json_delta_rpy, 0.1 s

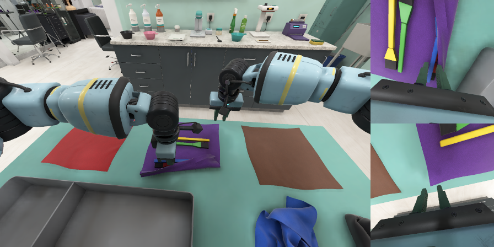R 619 -148 878, 15 -1 -99, 10 99 0, 25. L 440 50 860, 0 0 -100, -100 2 0, 20. Base. Head 0 46. Camera 210 0 1264, 70 0 -72, 0 -100 0

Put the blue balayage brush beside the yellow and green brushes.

{"left": {"position": {"x": -0.6, "y": 0.1, "z": -4.0}}}
